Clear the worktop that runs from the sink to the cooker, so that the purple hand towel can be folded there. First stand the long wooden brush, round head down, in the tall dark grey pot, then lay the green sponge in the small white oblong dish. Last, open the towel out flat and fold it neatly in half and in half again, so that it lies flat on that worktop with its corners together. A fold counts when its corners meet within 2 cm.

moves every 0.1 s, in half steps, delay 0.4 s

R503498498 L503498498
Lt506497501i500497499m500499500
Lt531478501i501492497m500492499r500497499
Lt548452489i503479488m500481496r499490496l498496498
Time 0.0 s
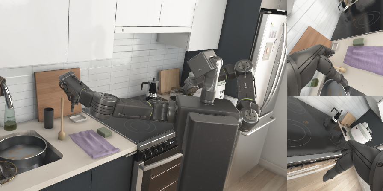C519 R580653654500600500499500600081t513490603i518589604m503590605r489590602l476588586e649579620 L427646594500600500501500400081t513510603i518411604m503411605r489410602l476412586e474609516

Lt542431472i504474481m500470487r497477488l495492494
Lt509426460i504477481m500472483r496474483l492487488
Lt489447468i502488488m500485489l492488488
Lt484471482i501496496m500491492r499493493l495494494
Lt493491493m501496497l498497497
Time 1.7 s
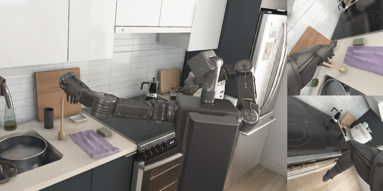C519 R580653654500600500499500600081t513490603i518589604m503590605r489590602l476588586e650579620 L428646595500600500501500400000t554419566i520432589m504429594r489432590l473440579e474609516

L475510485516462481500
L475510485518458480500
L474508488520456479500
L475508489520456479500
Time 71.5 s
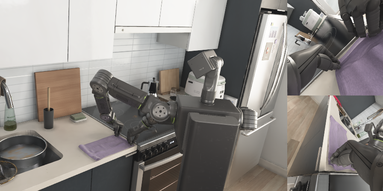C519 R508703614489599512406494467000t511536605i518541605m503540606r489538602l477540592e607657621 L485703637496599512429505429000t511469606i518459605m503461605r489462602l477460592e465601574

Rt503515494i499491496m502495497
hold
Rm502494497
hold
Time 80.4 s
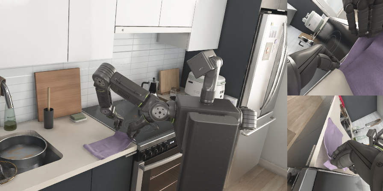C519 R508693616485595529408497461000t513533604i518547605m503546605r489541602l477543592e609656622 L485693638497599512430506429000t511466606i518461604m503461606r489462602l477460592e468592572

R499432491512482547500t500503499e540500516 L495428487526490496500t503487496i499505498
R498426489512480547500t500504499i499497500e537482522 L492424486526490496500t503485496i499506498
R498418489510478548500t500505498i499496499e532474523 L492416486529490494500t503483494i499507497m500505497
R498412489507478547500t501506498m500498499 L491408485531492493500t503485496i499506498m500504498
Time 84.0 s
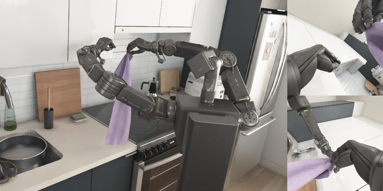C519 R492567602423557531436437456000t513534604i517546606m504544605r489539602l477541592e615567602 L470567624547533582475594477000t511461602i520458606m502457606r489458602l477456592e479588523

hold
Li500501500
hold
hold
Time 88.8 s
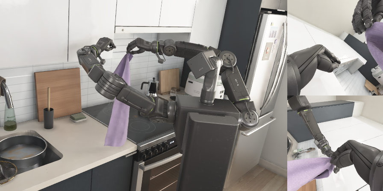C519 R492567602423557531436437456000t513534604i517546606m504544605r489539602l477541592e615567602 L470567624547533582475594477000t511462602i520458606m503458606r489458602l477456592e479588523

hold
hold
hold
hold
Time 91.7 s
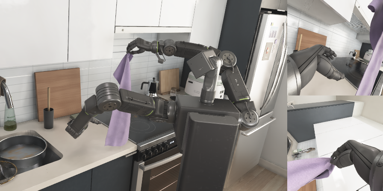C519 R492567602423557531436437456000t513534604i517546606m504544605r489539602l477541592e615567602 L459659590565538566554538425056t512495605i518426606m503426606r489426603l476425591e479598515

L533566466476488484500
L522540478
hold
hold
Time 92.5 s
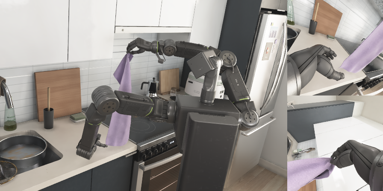C519 R492567602423557531436437456000t513534604i517546606m504544605r489539602l477541592e615567602 L469686577564541565570503429056t512495605i518426606m503426606r489426603l476425591e477602516

L501498502
hold
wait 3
L512500512t500496500i500504500m500505500r500504500l500507501
L522500522
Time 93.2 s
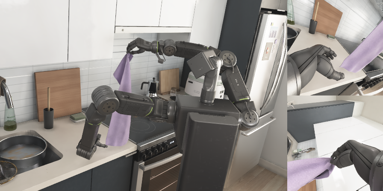C519 R492567602423557531436437456000t513534604i517546606m504544605r489539602l477541592e615567602 L469686577564542564570502429056t512495605i518426606m503426606r489426603l476425591e477602516

L531502533i500504500m500505500r500505500
L535502535t500496500i500504500m500505500r500505500
L535502535i500505500
L531500533t500496500
L522500522t500496499m500502499
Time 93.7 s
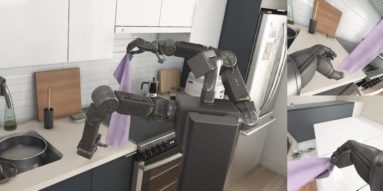C519 R492567602423557531436437456000t513534604i517546606m504544605r489539602l477541592e615567602 L470686578564542564570502429051t512492605i518429606m503429606r489429603l476430592e476602516

Lt500499500m500500499
hold
L503498501t500498500i500503500m500503500r500503500l500501500
Lt500492500i500509500m500509500r500509500l500507500
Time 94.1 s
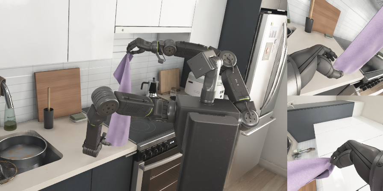C519 R492567602423557531436437456000t513534604i517546606m504544605r489539602l477541592e615567602 L475687584564542564570502429042t512489605i518434606m503434606r489434603l476432592e476603516

Lt500488500i500512500m500512500r500512500l501511500
Lt500489500i500506500m500505500r500506500l501511500
Lt500496500i500505500m500505500r500505499l500504500
Lt500501500m501500500l500503500
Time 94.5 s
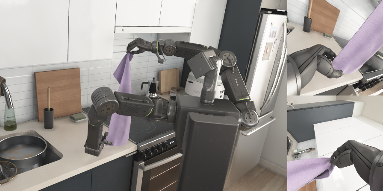C519 R492567602423557531436437456000t513534604i517546606m504544605r489539602l477541592e615567602 L476687586564542564570502429039t512487605i518435606m503435605r489435603l476432592e476603516

Lt501496499i499505499m500503500r500502500
Lt500498500i500501500
Lt500497499i500503499m500501500r500505500l500506500
Lt500494498i500505499m500502499r500507500l500507500
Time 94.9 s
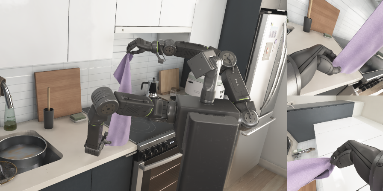C519 R492567602423557531436437456000t513534604i517546606m504544605r489539602l477541592e615567602 L476687586564542564570502429018t512476605i518445606m503445605r489445602l477443592e476603516

Lt500496500i500505500m500505500r500504500l500505499
Lt500498501r500505500l500507499
Li500503500m500504500r500505500
Lt500497500i500505500m500505500r500505500
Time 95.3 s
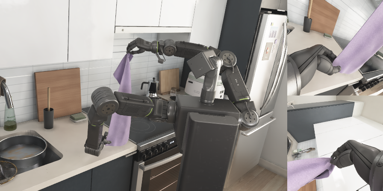C519 R492567602423557531436437456000t513534604i517546606m504544605r489539602l477541592e615567602 L476687586564542564570502429014t513474604i518448605m503447605r489447602l477445592e476603516

Lt500496500i500505500m500505500
Lt500495500m500505500
Lt500496500i500506498m500505500r500505500l500504500
Lt500495500m500505500
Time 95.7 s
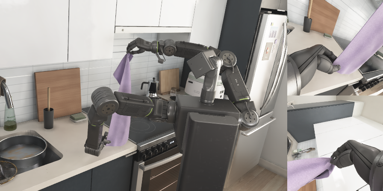C519 R492567602423557531436437456000t513534604i517546606m504544605r489539602l477541592e615567602 L476687586564542564570502429005t513470604i518454605m503452605r489455602l476455591e476603516

Lt500494500m500505500
Lt500494499i499501499m500501499
Lt501490496i499505498m501503498
Lt501486494i498508497m501505497
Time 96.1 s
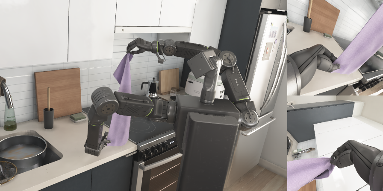C519 R492567602423557531436437456000t513534604i517546606m504544605r489539602l477541592e615567602 L476687586564542564570502429000t513467605i518457606m503458605r489458603l476457591e476603516

Lt501486495
Li499508497
Lt502485495
hold
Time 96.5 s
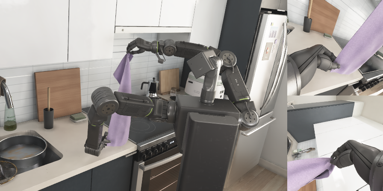C519 R492567602423557531436437456000t513534604i517546606m504544605r489539602l477541592e615567602 L476687586564542564570502429000t512466606i518457606m503459606r489462602l476460591e476603516

hold
hold
Lm501504498
hold
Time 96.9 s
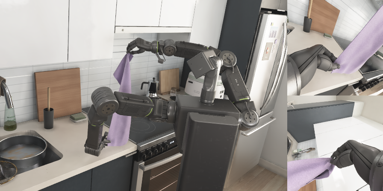C519 R492567602423557531436437456000t513534604i517546606m504544605r489539602l477541592e615567602 L476687586564542564570502429000t512467605i518458605m503460606r489462602l476460591e476603516

hold
hold
hold
hold
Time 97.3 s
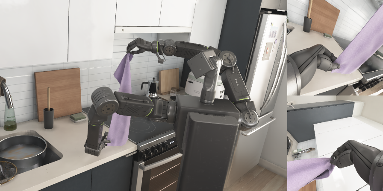C519 R492567602423557531436437456000t513534604i517546606m504544605r489539602l477541592e615567602 L476687586564542564570502429000t512467605i518458605m503460606r489462602l476460591e476603516

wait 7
R519502519501502497500 L497490507497502502500
R537506543501502495500 L491478512496506505500
R558512570505504492500e545518548 L485466521495510510500
R574516589505506490500 L481458527494512513500
R579520597506506487500 L479456531494512517500
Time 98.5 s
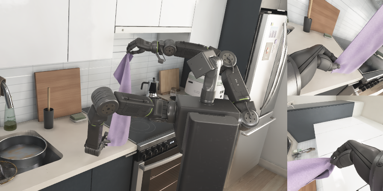C519 R492567602423557531436437456000t513534604i517546606m504544605r489539602l477541592e615567602 L476687586564542564570502429000t512467605i518458605m504460606r489462602l476460591e476603516

R580524599505506485500 L477456532494512517500
R577530598505506485500 L476456533493512520500
R574536600505508485500e552542548 L473458533493512520500
R571544600505508485500e548540541 L474458534494510522500
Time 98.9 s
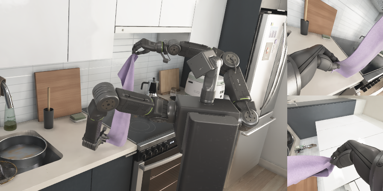C519 R501569613427559534432441456000t513534604i517546606m504544605r489539602l477541592e621569608 L473682589565547560566503425000t512467605i518458605m504460606r489462602l476460591e477599518

R569548599507508484500e544542539 L476460533496510521500
R565554596507506484500e539546537 L477462532496510521500
R560560597507506484500e532546534 L476464531496508524500
R555566595507506484500 L475466532496506524500
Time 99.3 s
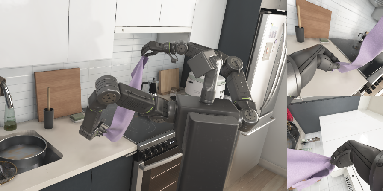C519 R513574629433563538426447457000t513534604i517546606m504544605r489539602l477541592e630575617 L469676594563556553560507420000t512467605i518458606m504460606r489462602l476460591e478593521

R549572594507506484500 L476468533495506526500
R544576593508508486500 L477470532495504526500
R538580591506508487500 L479472531493504527500
R534586592506508487500e504548523 L478474529493502527500
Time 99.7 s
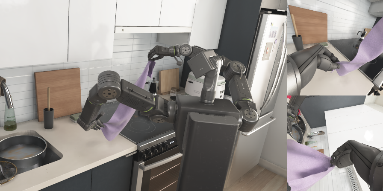C519 R523583645439567543421455458000t513534604i517546606m504544605r489539602l477541592e637582623 L465670599559565548555512417000t512467605i518458606m504460606r489462602l476460591e479588524

R529590587508506486500 L478476529491500528500
R524594586509508488500 L478478529491500528500
R519596582509508488500 L481480530491498528500
R513598581509508488500 L481482530490498529500
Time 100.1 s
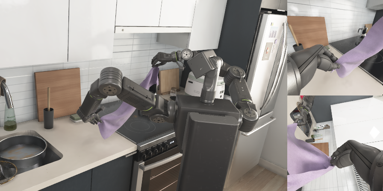C519 R530596661446570547416463460000t513534604i517546606m504544605r489539602l477541592e641591628 L461666605550574544550516415000t512467605i518458606m504460606r489462602l476460591e480585526

R510600578509508488500e474552515 L481484530488496531500
R503602575510508489500e470556513 L481486527488494531500
R501604572508508490500e464552510 L481488527486494532500
R499596564509508492500t501510497 L484490524487494529500
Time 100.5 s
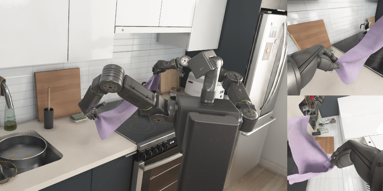C519 R533611675453571552412470462000t513534604i517546606m504544605r489539602l477541592e640599632 L456663610538583540548520414000t512467605i518458606m504460606r489462602l476460591e481582527

R496588556508508493500 L487492522488494526500
R495580550509508495500 L489492521488494526500
R493578544509508495500i500493497m500497499r500499500l500499500 L490492518488492523500
R492576542509508495500 L490494518488492523500
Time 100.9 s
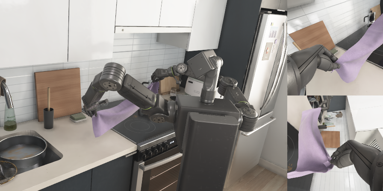C519 R534627687459572557409477464000t513534604i517546606m504544605r489539602l477541592e636608634 L453662614522591534546521414000t512467605i518458606m504460606r489462602l476460591e481581529

R492576542509506495500 L490496518488492523500
R492576542507506496500 L491496520487492524500
R491576540507506496500 L490496518486492523500
R493570535507508496500 L491496517486492520500
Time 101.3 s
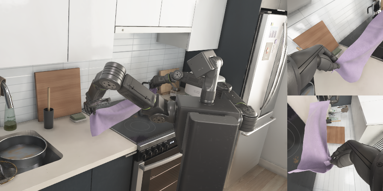C519 R533641696464570561407482467000t513534604i518546606m504544605r489539602l476541592e631616635 L450661618508596528547522414000t512467605i518458606m504460606r489462602l476460591e481580530

R494560529508506498500 L494496513488494519500
R497538518
R500520507
R503506501502502499500 L502498499499498503500
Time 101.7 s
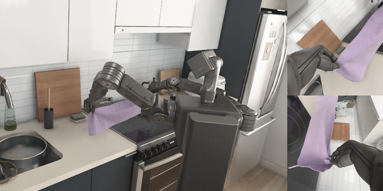C519 R531653703468569565406485469000t513534604i518546606m504544605r489539602l476540592e623624634 L447661621495598521548521415000t512467605i518458606m504460606r489462602l476460591e479581532

hold
hold
hold
hold
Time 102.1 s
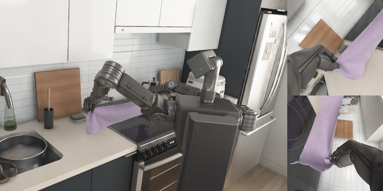C519 R530660707470568567405487471000t513534604i518546606m504544605r489539602l476540592e617630632 L446661622488598517548521415000t512466605i518458606m504460606r489462602l476460591e479580535

hold
hold
hold
hold
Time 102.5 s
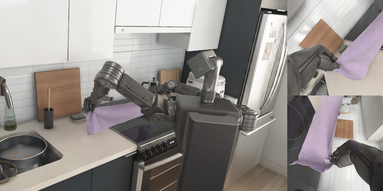C519 R530660707471568568405487471000t513534604i518546606m504544605r489539602l476540592e617630632 L446661622488598517549521415000t512466605i518458606m504460606r489462602l476460591e478581535

hold
hold
hold
hold
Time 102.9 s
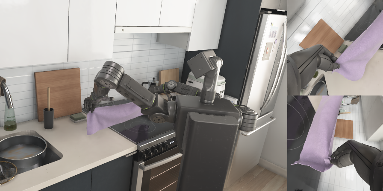C519 R530660707471568568405487471000t513534604i518546606m504544605r489539602l476540592e617630632 L446661622488598517549521415000t512466605i518458606m504460606r489462602l476460591e478581535

hold
hold
hold
hold
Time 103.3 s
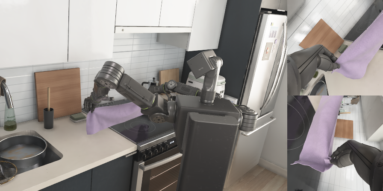C519 R530660707471568568405487471000t513534604i518546606m504544605r489539602l476540592e617630632 L446661622488598517549521415000t512466605i518458606m504460606r489462602l476460591e478581535

hold
hold
hold
hold
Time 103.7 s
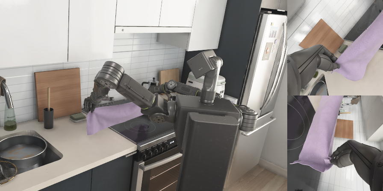C519 R530660707471568568405487471000t513534604i518546606m504544605r489539602l476540592e617630632 L446661622488598517549521415000t512466605i518458606m504460606r489462602l476460591e478581535

hold
hold
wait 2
R512518488495496496500 L509518488501504497500
R520538479489494490500 L519540477499506494500
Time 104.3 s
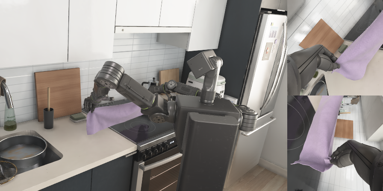C519 R530660707471568568405487471000t513534604i518546606m504544605r489539602l476540592e617630632 L446661622488598517549521415000t512466605i518458606m504460606r489462602l476460591e478581535

R532554467485490483500e523506507 L531556465499510491500
R541556459483490480500 L540560457500512488500
R549556454482488478500 L547558453502512487500
R552552450479488477500 L551556449502512487500
R554552449479488477500 L553556448501512486500
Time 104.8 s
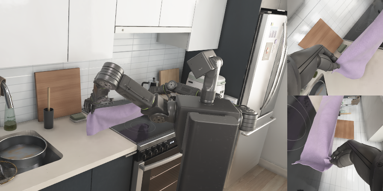C519 R532662706471569566405488470000t513534604i518546606m504544605r489539602l476540592e617630632 L447663621489598517548520414000t512466605i518458606m504460606r489462602l476460591e478582533

R553552448479490477500 L553556448499512487500
R554554449481490476500 L553556448499514487500
R553554448481492476500 L553554448499512487500
R553552448481492476500 L553552445499512487500
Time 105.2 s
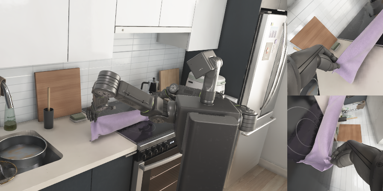C519 R538672699475578557406496466000t513534604i518546606m504544605r489539602l476540592e624631634 L454673615496598518543518412000t512466605i518458606m504460606r489462602l476460591e476590526

R554552447481492476500 L553552445500512488500
R554550447481492476500 L553552445500512488500
R554550447484492477500 L554550447500512488500
R550544451485494479500 L549546450498510489500
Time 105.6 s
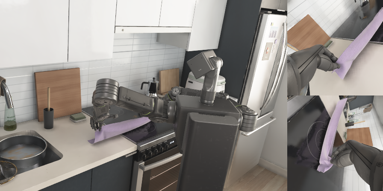C519 R546680691483586548408503460000t513534604i518546606m504544605r489539602l476540592e631631636 L462682607504598518538515409000t512466605i518458606m504460606r489462602l476460591e477596520

R543538458487496482500 L544540457498508489500
R530526473 L529526471
R518514483496498493500
R508504493 L508504493499502498500
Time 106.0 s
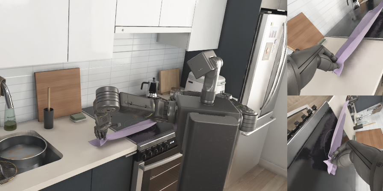C519 R554689683492592538411511456000t513534604i518546606m504544605r489539602l476540592e636632636 L470690598512598518533513407000t512466605i518458606m504460606r489462602l476460591e479602513

hold
R502498499
hold
hold
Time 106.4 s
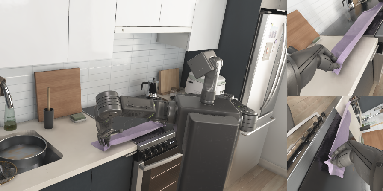C519 R560694678499594533413515454000t513534604i518547606m504544605r489539602l476540592e640632636 L476696593517597517531511406000t512466605i518458606m504460606r489462602l476460591e481605510

L501498497
L500498496
hold
hold
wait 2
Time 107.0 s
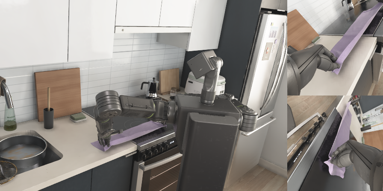C519 R560694677499594533413516453000t513534604i518547606m504544605r489539602l476540592e639632636 L476696593517597516530510405000t512466605i518458606m504460606r489462602l476460591e480604510

R505508497496500505500 L505506492504502500500
R510520497490500511500 L507516489509502499500
R513530495486500515500 L511522487513504499500
R515534493485500518500 L512526486515504498500
R512532493485500518500 L512526486513504499500
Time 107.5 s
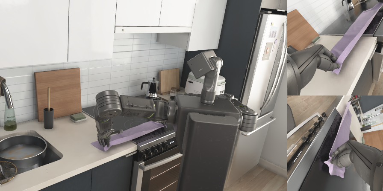C519 R560694677499594533413516453000t513534604i518547606m504544605r489539602l476540592e639632636 L476696592517597516530510405000t512466605i518458606m504460606r489462602l476460591e481604510

R511530496489500516500 L512524486512504500500
R511520498t500504498i499497498m500502499r500505500l499505500 L509516488509504499500t501493497i499502499m500499499r500494500l499496501
R509510499497500507500t500493500i499506500m500510500r499511500l498513501 Lt500505499i499491500m499488500r498483502l499486502
R510504501t499486500i500512500m500515500r499518501l500522500 L505500492t500514500i500482501m500483500r499481500l500481501
